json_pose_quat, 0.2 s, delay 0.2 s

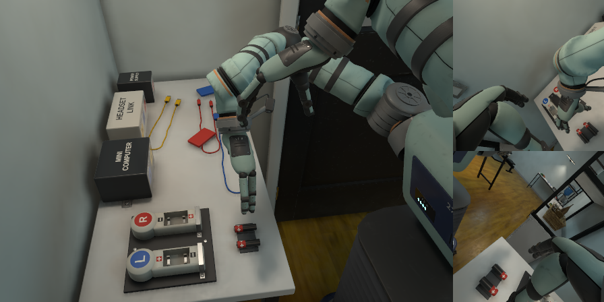R 501 -93 142, 0 0 -100, 2 100 0, 81, tips 13 -10 103, 18 89 104, 3 90 105. L 465 -52 344, 0 0 -100, -100 0 0, 81, tips 13 10 103, 18 -89 104, 3 -90 105. Base. Camera 590 343 628, -9 -75 -66, -99 14 -2
{"right": {"position": [0.501, -0.093, 0.142], "rotation": [0.002, -0.009, -1.000, 0.001], "gripper": 0.081, "thumb": [0.013, -0.010, 0.103], "index": [0.018, 0.089, 0.104], "middle": [0.003, 0.090, 0.105]}, "left": {"position": [0.465, -0.052, 0.344], "rotation": [0.000, -0.707, 0.707, 0.001], "gripper": 0.081, "thumb": [0.013, 0.010, 0.103], "index": [0.018, -0.089, 0.104], "middle": [0.003, -0.090, 0.105]}, "base": [0.000, 0.000, 0.000]}

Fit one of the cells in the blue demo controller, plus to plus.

{"right": {"gripper": 0.066, "index": [0.014, 0.089, 0.104], "middle": [0.004, 0.043, 0.081]}}
